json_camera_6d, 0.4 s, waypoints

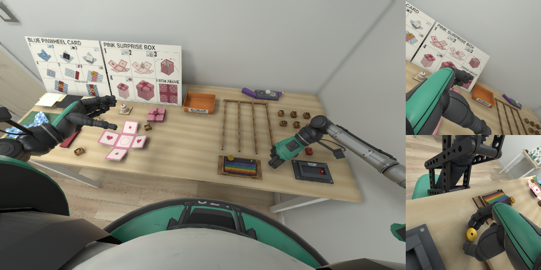R 332 121 637, 1 55 83, -90 36 -23, 34, tips 15 23 124, 24 71 125, 6 71 125, -10 40 66, -21 39 59. L -279 -70 445, 88 -9 46, 33 81 -49, 96, tips 15 12 123, 21 -106 124, 4 -106 125, -13 -107 122, -28 -104 102. Base. Camera 618, 0 -55 -84
{"right": {"position": [0.332, 0.121, 0.637], "rotation": [0.427, 0.753, -0.502, -0.904, 0.361, -0.228], "gripper": 0.034, "thumb": [0.015, 0.023, 0.124], "index": [0.024, 0.071, 0.125], "middle": [0.006, 0.071, 0.125], "ring": [-0.010, 0.040, 0.066], "little": [-0.021, 0.039, 0.059]}, "left": {"position": [-0.279, -0.070, 0.445], "rotation": [0.325, -0.585, -0.743, 0.334, 0.806, -0.488], "gripper": 0.096, "thumb": [0.015, 0.012, 0.123], "index": [0.021, -0.106, 0.124], "middle": [0.004, -0.106, 0.125], "ring": [-0.013, -0.107, 0.122], "little": [-0.028, -0.104, 0.102]}, "base": [0.000, 0.000, 0.000]}

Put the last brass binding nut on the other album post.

{"right": {"position": [0.332, 0.121, 0.637], "rotation": [0.430, 0.752, -0.500, -0.903, 0.363, -0.231], "gripper": 0.021, "thumb": [0.015, 0.028, 0.124], "index": [0.024, 0.063, 0.125], "middle": [0.006, 0.063, 0.125], "ring": [-0.010, 0.041, 0.065], "little": [-0.021, 0.039, 0.059]}, "left": {"position": [-0.279, -0.071, 0.445], "rotation": [0.325, -0.585, -0.743, 0.334, 0.806, -0.489], "gripper": 0.096, "thumb": [0.015, 0.012, 0.123], "index": [0.021, -0.106, 0.124], "middle": [0.004, -0.106, 0.125], "ring": [-0.013, -0.107, 0.122], "little": [-0.028, -0.104, 0.102]}, "base": [0.000, 0.000, -0.001]}
